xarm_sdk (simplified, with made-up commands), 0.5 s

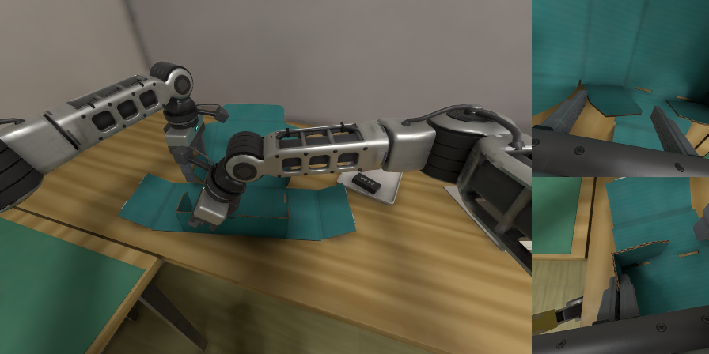R 399 124 873, 8 57 -82, 99 -14 0, 3. L 560 144 891, 1 0 -100, -99 14 -1, 89. Base. Head -4 43. Camera 122 -6 1242, 73 -5 -68, -7 -100 0
right.set_servo_cartesian([398.6, 123.7, 873.0, 179.9, -34.9, 82.0])
right.set_gripper_position(20)
left.set_servo_cartesian([560.1, 144.5, 890.7, -179.5, -0.1, -98.2])
left.set_gripper_position(685)
base.move(0.0, 0.0, 0.0)
head.move(-3.9, 42.9)

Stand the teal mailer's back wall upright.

right.set_servo_cartesian([399.8, 123.5, 863.0, 180.0, -34.9, 81.6])
right.set_gripper_position(2)
left.set_servo_cartesian([512.0, 150.9, 905.7, -185.0, -0.1, -98.2])
left.set_gripper_position(672)
base.move(-0.1, 0.0, 0.0)
